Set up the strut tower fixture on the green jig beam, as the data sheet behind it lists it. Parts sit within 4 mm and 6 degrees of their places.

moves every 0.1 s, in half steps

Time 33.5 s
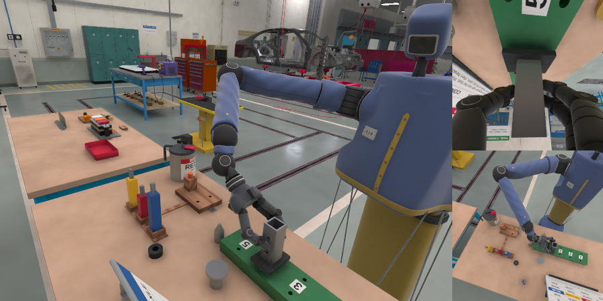C522 R541631394555562445572497569039t500470676i515531678m485532678e511534547

R503506499
R503506499
R503506499
R502504501
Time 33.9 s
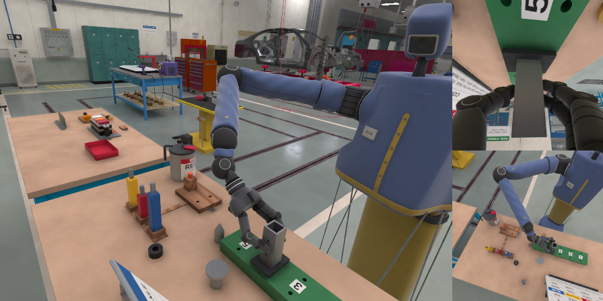C522 R541633394555562445572497569039t500470676i515531678m485532678e511536546

R500504500
R501504498
R503504499
hold
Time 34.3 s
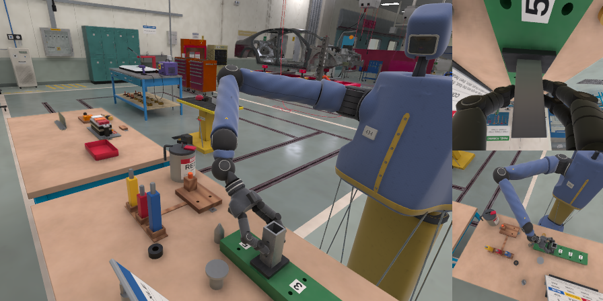C522 R541634394555562445572497569039t500470676i515531678m485532678e510537546

hold
R501496498500500500500
hold
hold
hold
R503494499
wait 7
R503498499t500526490i500478493m500477493
Rt500511497i500491498m500490498
Rt500499500i500501500m500501500
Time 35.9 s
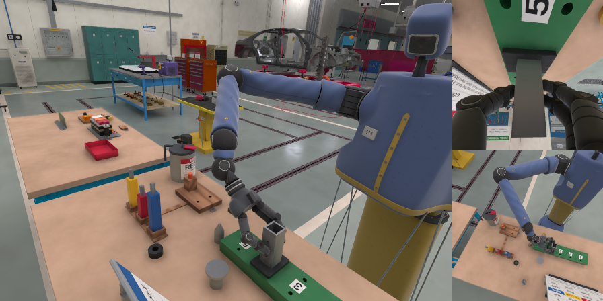C522 R541634394555562445572497569040t500469676i515532678m485532678e510537546

Rt500498500i500502500m500502500
Rt500497500i500503500m500503500
Rt500497500i500503500m500503500
Rt500493500i500506500m500506500
